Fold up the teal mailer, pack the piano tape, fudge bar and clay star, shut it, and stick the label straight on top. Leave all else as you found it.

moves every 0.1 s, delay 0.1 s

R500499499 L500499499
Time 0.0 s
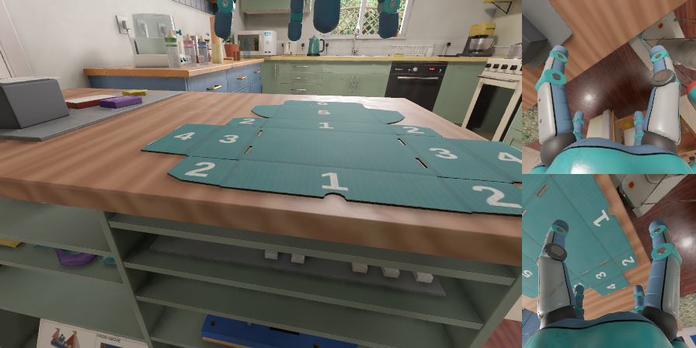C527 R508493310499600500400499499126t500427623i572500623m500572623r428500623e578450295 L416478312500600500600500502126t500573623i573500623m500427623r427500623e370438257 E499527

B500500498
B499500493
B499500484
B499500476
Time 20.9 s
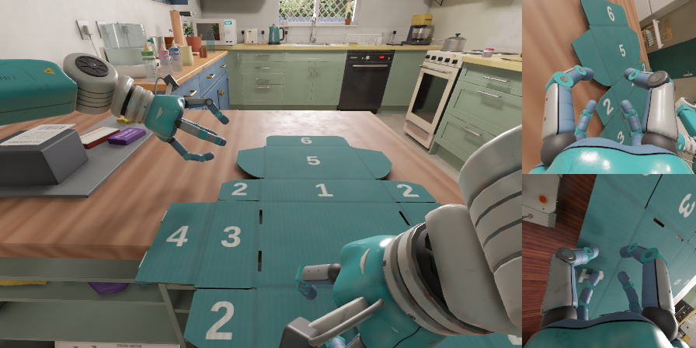C532 R519563286482590540538469587044t500471623i529500623m500529623r472500623e598533256 L475547359583550525539416537060t500537623i536500623m500464623r464500623e402508280 E500531

R501507499 L504506502496497485500
R501506498r498500500 L504507502496497485500
R501505496r498500501 L504507503495497486500
R502503496500500501500 L505506502495497487500
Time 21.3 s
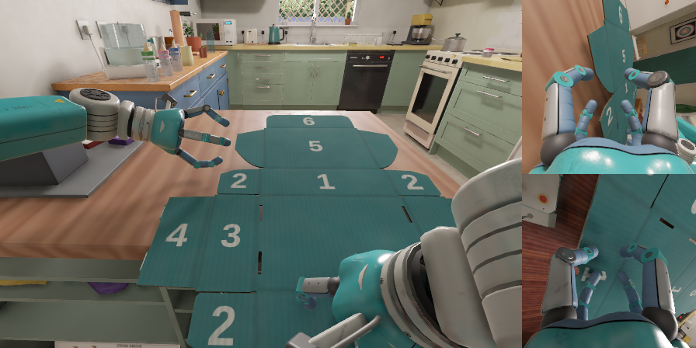C532 R520567285482590540538468587045t500471623i529500623m500529623r472500623e599534254 L477549360591532526518412545060t500537623i537500623m500464623r464500623e408515278 E500531

R502501497r497500501 L503504501497498492500
hold
R499499499
hold
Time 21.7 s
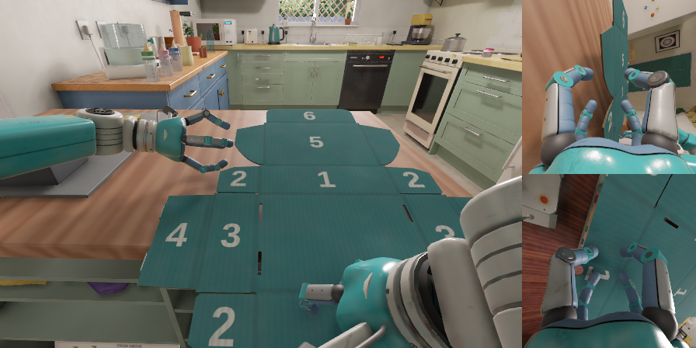C532 R520568284482590540538469587045t500471623i529500623m500529623r471500623e600534252 L478551361593524527509413548060t500537623i537500623m500463623r464500623e414517278 E500531

hold
hold
L500497499
L500497498
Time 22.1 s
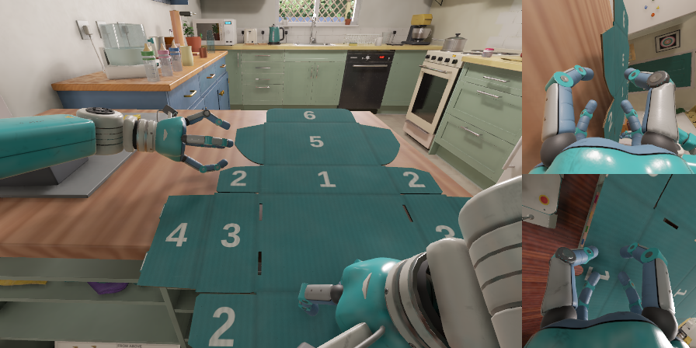C532 R520568284482590540538469587045t500471623i529500623m500529623r470500623e600534252 L478551361593524527509413548060t500537623i537500623m500463623r464500623e414517278 E500531

hold
hold
hold
R500500499501500500500 L510500499500499499500t500495500i495500500m500505500r505500500
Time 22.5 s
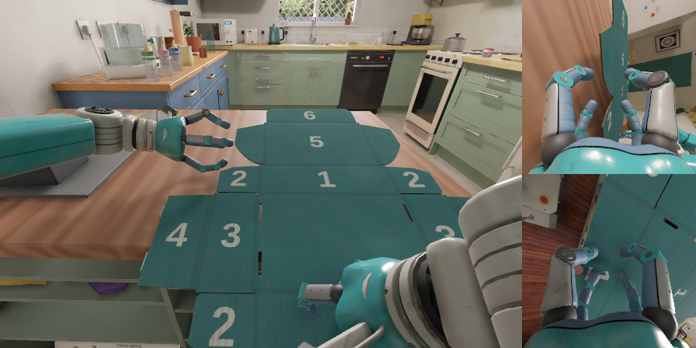C532 R520568284482590540538469587045t500471623i529500623m500529623r470500623e600534252 L478551361593525527509413548060t500537623i537500623m500463623r464500623e413517278 E500531

R500501499502500500500r499500500 L521501498499499499500
L527501498t500495500i495500500m500505500r505500500
L528499498t500495500i495500500m500505500r505500500
L528499499t500495500i495500500m500505500r505500500
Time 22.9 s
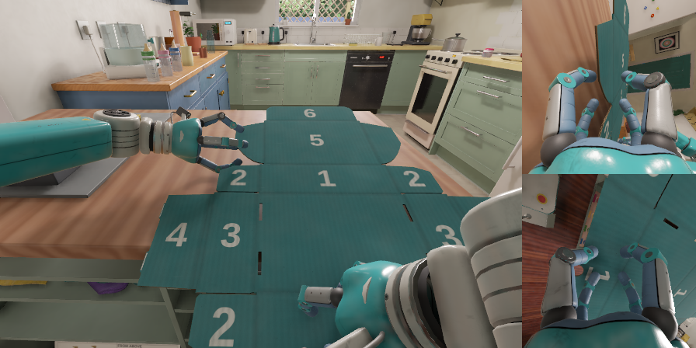C532 R520568284482589542538467587045t500471623i529500623m500529623r471500623e600535252 L487552360593524528508413549049t500531623i532500623m500468623r469500623e417518278 E500531

R499497503500500499500r499500501 L526499499t500495500i495500500m500505500r505500500
R496489517497500496500 L517498499t500495500i495500500m500505500r505500500
R492481534495501493500e477487535 Lt500495500i495500500m500505500r505500500
R488480546493501491500r501500500e470480543 Lt500495500i500500499m500505500r505500500
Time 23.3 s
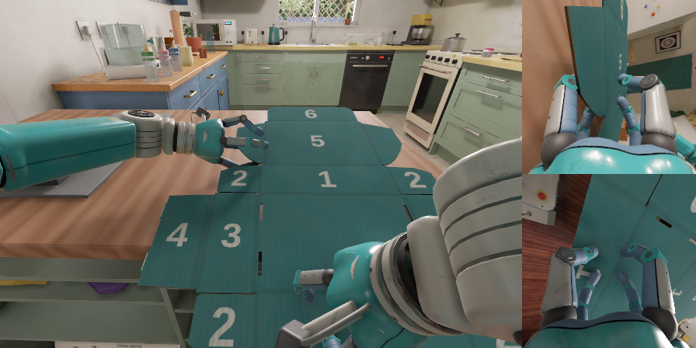C532 R519565289485591539537469587045t500471623i529500623m500529623r469500624e597534255 L495552360593524528508413549037t500525623i526500623m500474623r474500623e424517280 E500531

R487484550492501490500 Lt500495500i501500500m500505500r505500500
R488491545493501491500 L500498499500499500500t500495500m500505500r505500500
R491499535495501494500 L500498499501500500500t500495500m500505500r505500500
R495503520495500497500 L499494497508502503500t500495500m500503500r505500500
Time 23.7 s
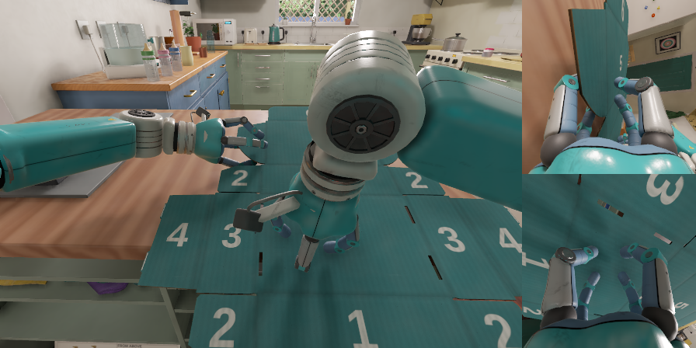C532 R514560309498596529534474590045t500471623i529500623m500529623r470500624e584525272 L495552360593524528508413549026t500518623i526500623m500479624r480500623e424518279 E500531

R499504509494500499500 L500489496517504505500t500495500m500500499r505500500
R500504503492500500500 L500489494519505505500t500495500m500500499r506500500
R501506503490500500500r501500500 L500489493519505505500t500495500r506500500
R501507503489500500500 L499488489520505506500t500495500r506500500
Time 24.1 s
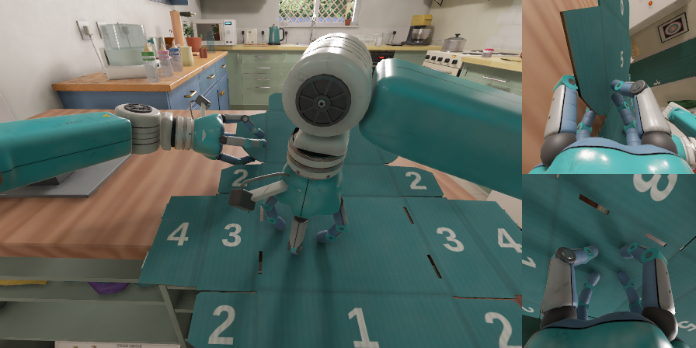C532 R513562313500598518534483592044t500471623i529500623m500528622r470500623e579523275 L495548359593524528516405528020t500512623i527500623m500479624r486500624e421519278 E500531

R501508502489500500500m500502501 L499487485522505506500t500495500r506500500
R501509501490500500500i500500501 L499485481524506507500t500495500r506500500
R501509500493499501500 L500484478525507508500t500495500r506500499
R501507498505500505500m500503502 L500483474527507508500t500497498i495500498m500507497r506500497
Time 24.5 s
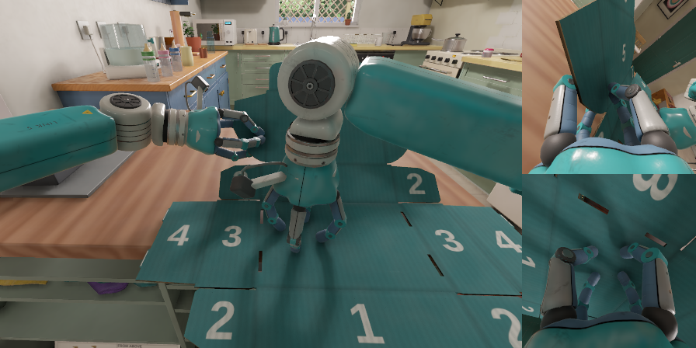C532 R513563314500600503534497594044t500471623i529500622m500528622r470500623e576521277 L495543352593524529527404492016t500507624i527500623m500477624r491500624e412522274 E500531

R502504496519500510500i501500501 L500483470529508508500t500497497i493500498m500508497r506500496
R503503494530500515500 L500487468528508509500
R504503493537500519500m500501500e547524460 L500492468526507509500i496500499
R503504492539500520500m500499500r501500502 L499497469525507508500
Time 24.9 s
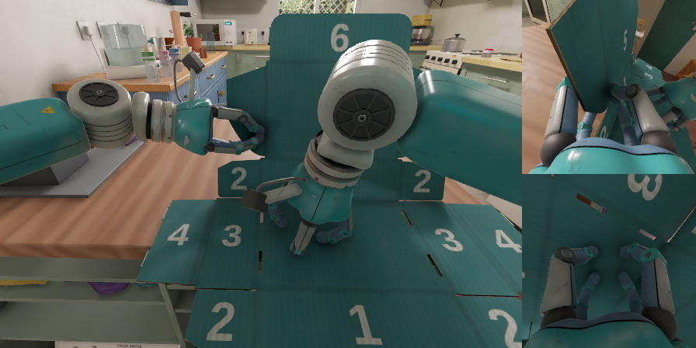C531 R514561313482589541538468587046t500471623i529500623m500530624r472500622e590528267 L495536338593524529536424447009t500506622i521500622m500483622r493500623e400525267 E500531

R503505492538500519500 L499500470524507507500
R503504493531500515500m500499499r497500503 L499503471522506507500t500498499
R502504495522499510500r495500503 L499505471522506507500r504500497
R500504497512499505500t500496502r493500503 L499507473523506507500
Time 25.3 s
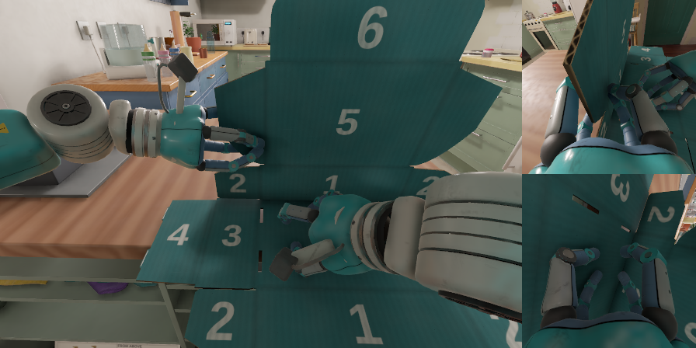C532 R515560311466559573547443568042t500474622i529500623m500529623r476500622e600536251 L495537327593524529537448423009t500506622i521500622m500484622r493500623e395526262 E500531

R500504499505500502500r491500503 L499509475522506507500
Rt500495502r490500503 L499509479519505506500t500489493i486500494m500515492r518500489
Rr489500503 L499508484515504504500t500480484i473500483m500528480r530500475
Rt500494502r488500503 L500505491509502502500t500476479i470500478m500532474r534500467
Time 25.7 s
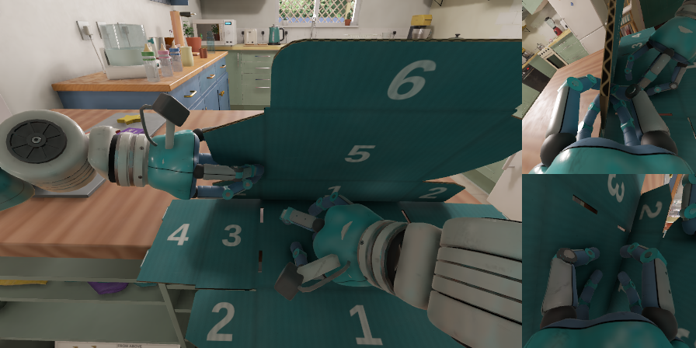C532 R515560311464553577548439564043t500473623i529500623m500529623r476500623e602538245 L495541315593524528533481408004t500505622i511500617m500488620r495500622e391530254 E500531

Rr487500503 Lt500476480i479500485m500529476r534500468
Rt500493502r486500503 L499500500t500476481i480500486r533500469
Rr485500503
Rt500493501r484500502 L499499502497500500500t500481487i484500490m500523484r527500479
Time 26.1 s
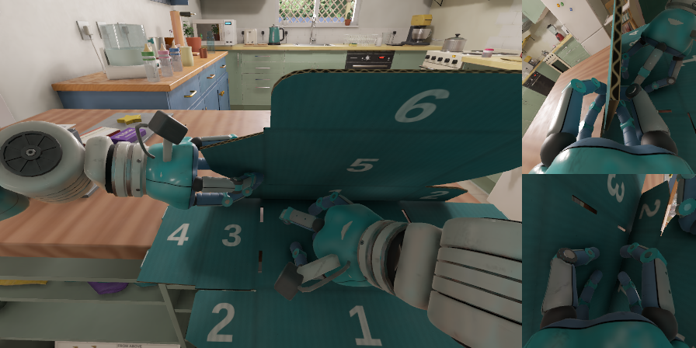C532 R515560311464553577548439564043t500473623i529500623m500529623r476500623e601538245 L495541315593524529533484407003t500505621i511500617m500488620r495500621e390530253 E500531

Rt500492501r483500502 L499494511488497497500t500493496i494500497m500509495r510500494
R500505500r482500502 L499488523476494493500t500501500i501500500m500499500r499500500
L500486535466492490500t500502500i502500500m500498500r498500500
Rr482500503 L500489543461490488500t500503499i503500499m500497499r498500499
